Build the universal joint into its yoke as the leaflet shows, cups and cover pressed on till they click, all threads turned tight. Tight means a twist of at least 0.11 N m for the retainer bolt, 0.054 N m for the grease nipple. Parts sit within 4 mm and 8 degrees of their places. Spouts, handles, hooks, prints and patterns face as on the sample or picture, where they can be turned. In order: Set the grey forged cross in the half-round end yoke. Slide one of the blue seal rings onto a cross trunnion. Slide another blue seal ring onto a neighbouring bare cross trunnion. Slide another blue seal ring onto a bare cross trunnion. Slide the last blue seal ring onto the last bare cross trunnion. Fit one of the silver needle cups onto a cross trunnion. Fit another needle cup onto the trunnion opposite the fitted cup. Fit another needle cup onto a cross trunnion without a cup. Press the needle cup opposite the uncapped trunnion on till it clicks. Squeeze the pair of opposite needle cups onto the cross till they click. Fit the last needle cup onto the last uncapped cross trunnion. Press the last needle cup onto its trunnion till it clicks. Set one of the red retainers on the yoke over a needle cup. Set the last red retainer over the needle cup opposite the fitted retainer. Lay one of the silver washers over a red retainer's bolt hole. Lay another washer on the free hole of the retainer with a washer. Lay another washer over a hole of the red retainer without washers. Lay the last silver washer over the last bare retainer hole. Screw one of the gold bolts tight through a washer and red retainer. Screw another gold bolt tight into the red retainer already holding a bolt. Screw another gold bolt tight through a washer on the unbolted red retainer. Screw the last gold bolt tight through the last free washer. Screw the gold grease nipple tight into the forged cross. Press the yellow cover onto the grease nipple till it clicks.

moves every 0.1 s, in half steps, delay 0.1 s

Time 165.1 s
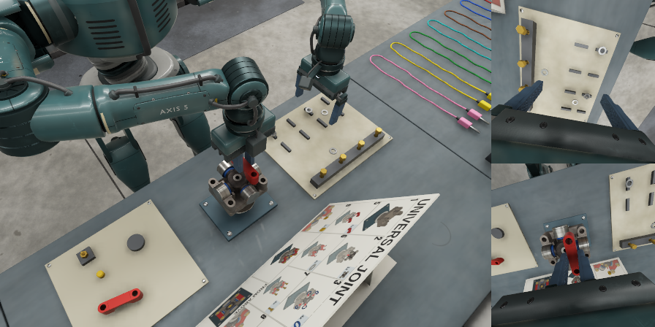C556 R504643346500600500578500562018e432584325 L551656396500600499438501578110e556609471

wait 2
R510502507
R519504515
R525510522
R525514520
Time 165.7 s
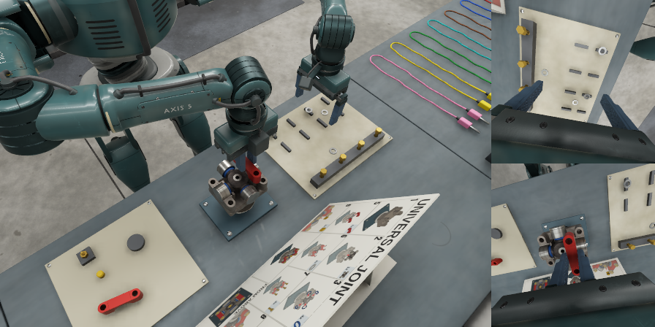C556 R507644348500600500578500562018e435585327 L551656396500600499438501579110e556609471

R517520513
R508520504
R500514500
hold
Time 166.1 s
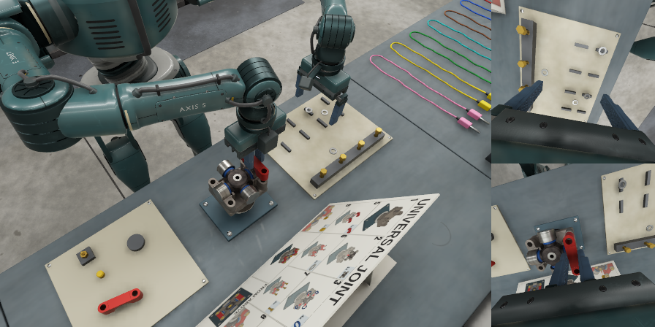C556 R510647350500600500578500562018e437587329 L551656396500600499438501579110e556609471

hold
hold
R500502500
R500506500
R500512500
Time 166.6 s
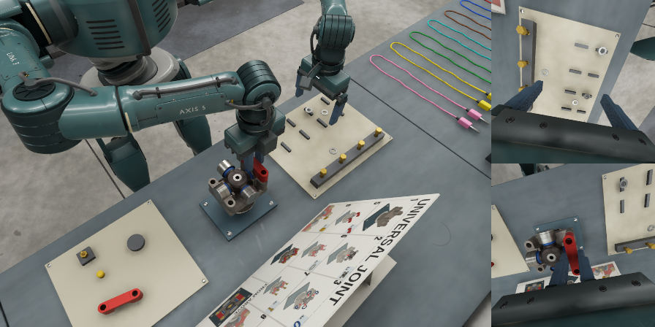C556 R510648350500600500578500562018e437588329 L551656396500600499438501579110e556609471

R500512500
R500510500
R500506500
R500500500
hold
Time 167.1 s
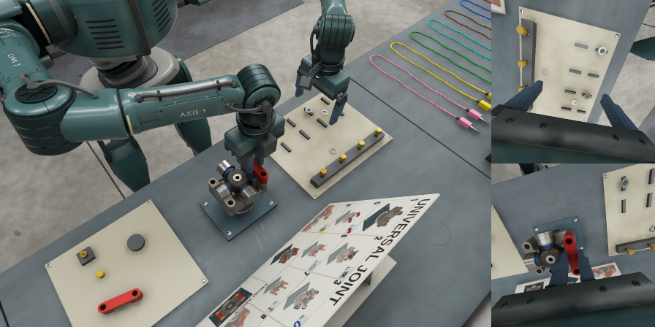C556 R510650350500600500578500562018e437588329 L550656396500600499438501579110e556609471

hold
hold
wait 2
R500500500500500500510
R500500500500500500509
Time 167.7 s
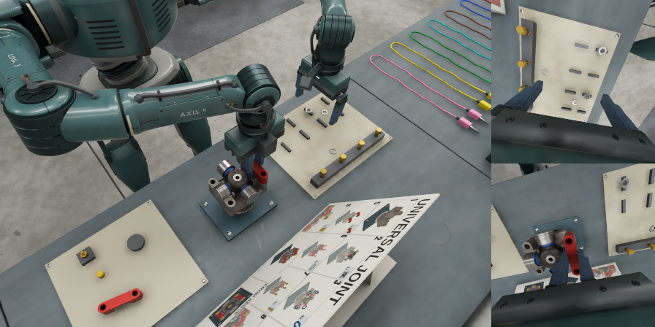C556 R510650350500600500578500562024e437588329 L551656396500600499438501579110e556609471

hold
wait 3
R500490500
R496480498500502500503
R479470481500516500500
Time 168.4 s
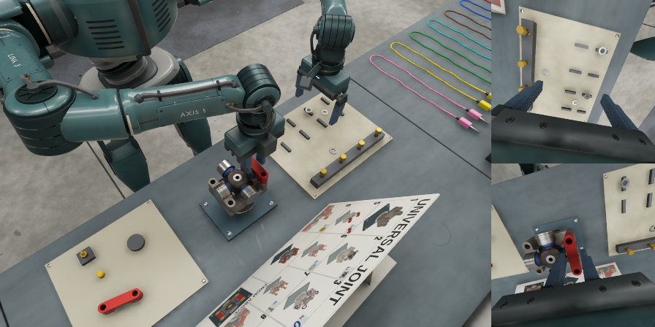C556 R510648350500600500578500562029e437587328 L551656396500600499438501579110e556609471

R458468461500534500500
R437476442500548500500
R426488431500554500500e424486459
R420502427500556500500e416490461
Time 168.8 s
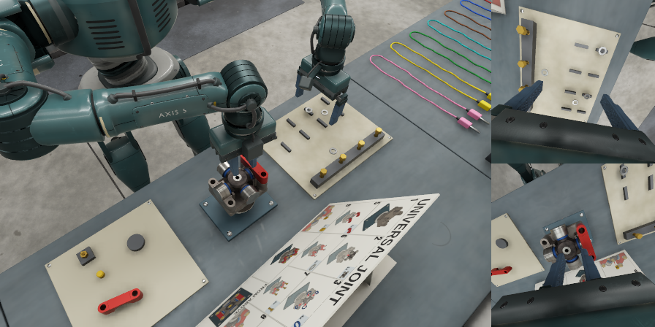C556 R500643341500600500592500540030e425584321 L551656396500600499438501579110e556609471

R420508427500558500500e418494467
R420516427502558500500
R422520429502556500500
R422526429500556502500
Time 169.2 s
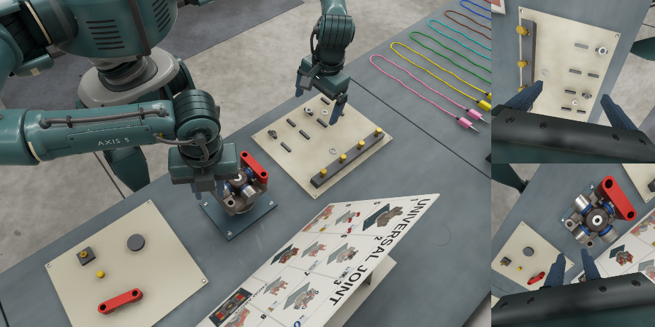C556 R486645327500600500600500505030e411584316 L551656396500600499438501579110e556610471

R424528429500556502500e425508487
R424532431500556500500
R424534431500558500500
R426540433500558500500
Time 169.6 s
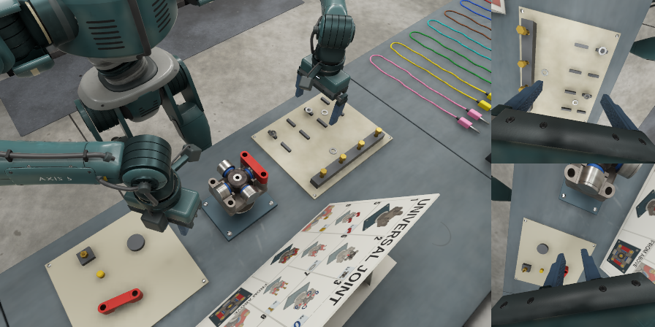C556 R468651311500600500592500460030e391588312 L551656396500600499438501579110e556610471

R426542431500556500500
R428548433500556500500e446516503
R432550438500556500500
R439552444500552502500
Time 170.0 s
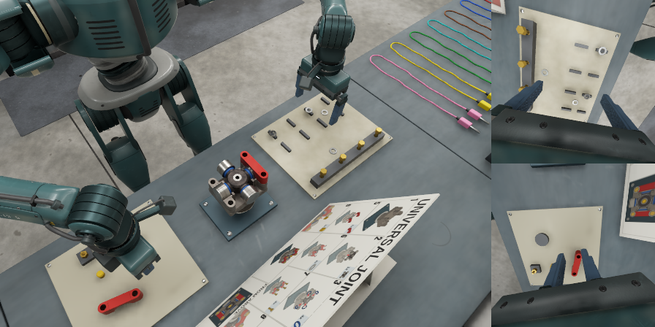C556 R455659299500600500571500430030e382591312 L551656396500600499438501579110e556610471

R447550453500546502500
R464538466500532500500
R477526481500520500500
R491512491
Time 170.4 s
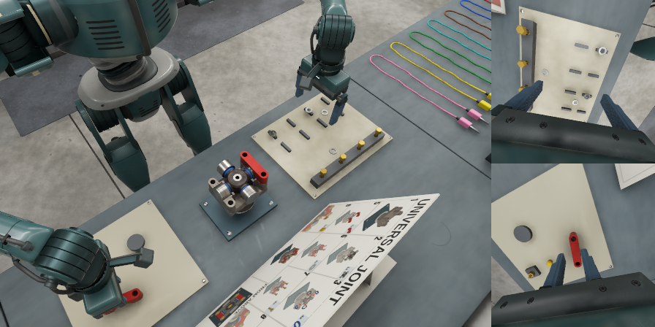C556 R444670288500600501544501410030e375596313 L551656396500600499438501579110e556610471

R496504496498504500500
hold
R500498502500500500500
hold
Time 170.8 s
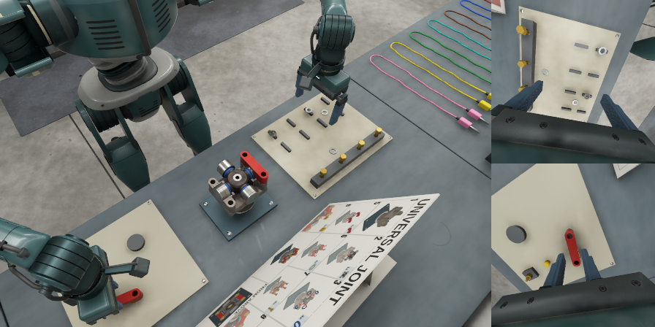C556 R443671287500600500541500409030e375596313 L551656396500600499438501579110e556610471

R502500500
hold
hold
hold
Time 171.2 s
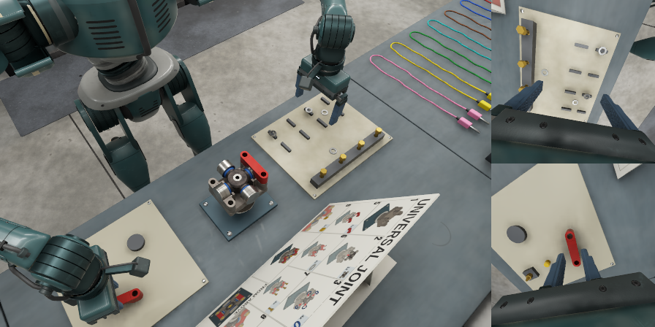C556 R443671288500600500541500409030e375596313 L551656396500600499438501579110e556610471

R500508500
R502518500
R502524498
R502526498
R500524500
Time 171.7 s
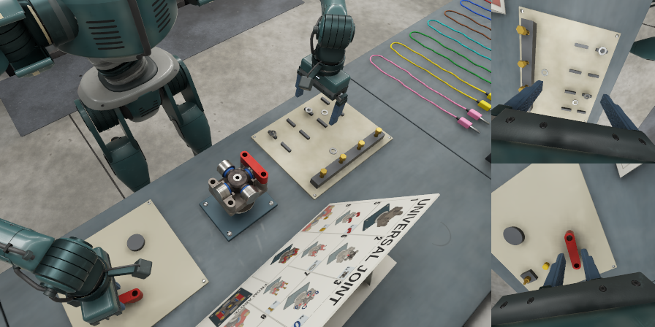C556 R443674287500600500541500409030e376598313 L551656396500600499438501579110e556610471

R500520500
hold
hold
hold
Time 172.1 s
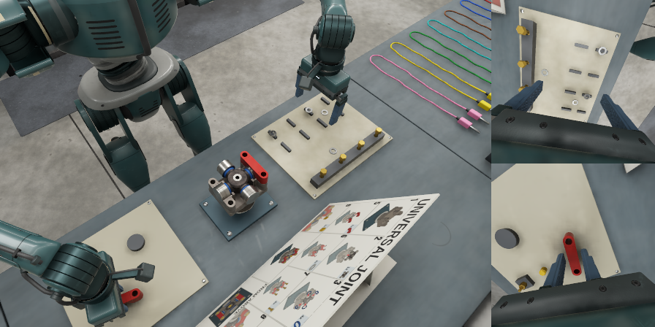C556 R443678287500600500541500409030e377599313 L551656396500600499438501579110e556610471

R500500500500500500480
hold
hold
hold
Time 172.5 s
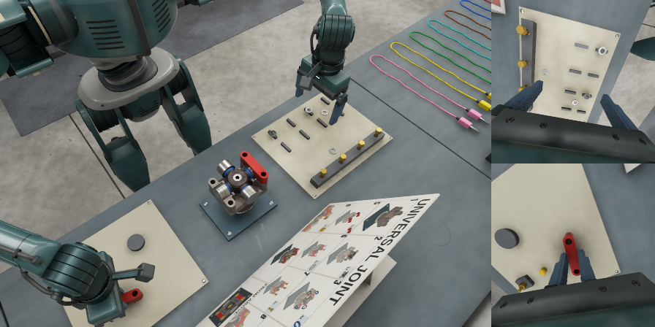C556 R443678287500600500541500409019e377599313 L551656396500600499438501579110e556610471

hold
hold
R500500500500500500492
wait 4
R500486500e498488500 L500490500
R500470500e496482500 L502484504500500500460
R500448500e492478501 L517498521500500500460
R504436506500504500500e494472502 L531524542500500500460
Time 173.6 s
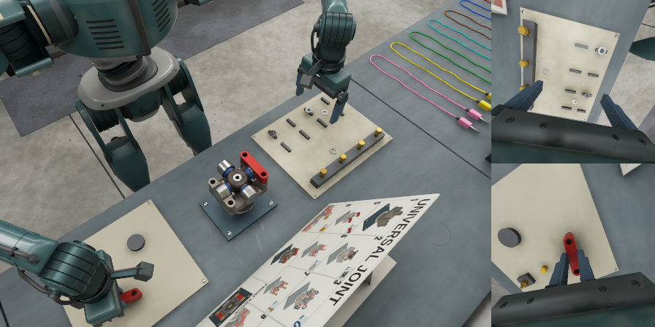C556 R443674287500600500541500409018e376596313 L551654397500600499438501579105e556608473

R524434526500522500500e504472500 L541554557500500500460
R547442547500542500500 L540574559500500500460
R564450562500556500500 L541578557500500498460
R570454566500560500500 L537570550500500498460
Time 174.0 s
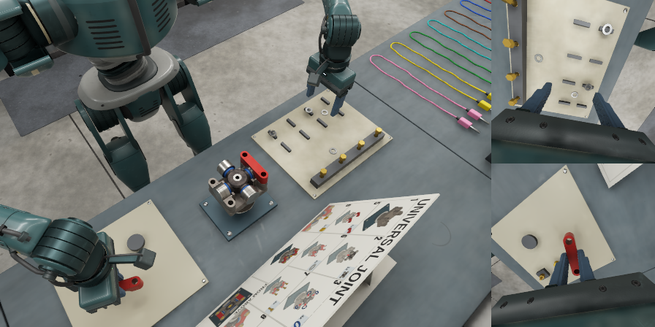C556 R450661294500600500522500403018e379591313 L559666408500600500438501578069e553609484

R572458571502562500500e554474497 L528546540500500500464
R572458573502562498500e558472500 L518526527
R574462573500562498500e562476502 L509510513
R574464573500562498500e566478504 L504502504
